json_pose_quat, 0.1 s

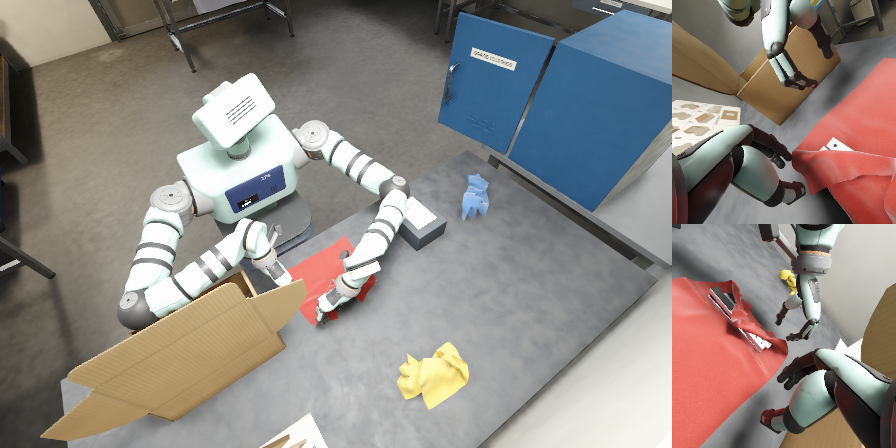R 406 -74 77, -15 -2 -99, 98 13 -15, 37, tips 12 15 105, 18 64 106, 3 65 105. L 534 -6 46, 0 -2 -100, -2 100 -2, 29, tips 12 -19 105, 18 -60 106, 3 -60 105. Base. Camera 884 -138 925, -54 28 -79, 54 84 -7
{"right": {"position": [0.406, -0.074, 0.077], "rotation": [0.050, -0.656, -0.751, 0.057], "gripper": 0.037, "thumb": [0.012, 0.015, 0.105], "index": [0.018, 0.064, 0.106], "middle": [0.003, 0.065, 0.105]}, "left": {"position": [0.534, -0.006, 0.046], "rotation": [0.001, -0.009, 1.000, -0.012], "gripper": 0.029, "thumb": [0.012, -0.019, 0.105], "index": [0.018, -0.060, 0.106], "middle": [0.003, -0.060, 0.105]}, "base": [0.000, 0.000, 0.000]}

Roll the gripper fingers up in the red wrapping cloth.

{"right": {"position": [0.401, -0.075, 0.077], "rotation": [0.057, -0.651, -0.755, 0.062], "gripper": 0.040, "thumb": [0.012, 0.013, 0.105], "index": [0.018, 0.065, 0.106]}, "left": {"position": [0.533, -0.012, 0.046], "rotation": [0.000, 0.006, 1.000, -0.009], "gripper": 0.030, "thumb": [0.012, -0.018, 0.105]}}
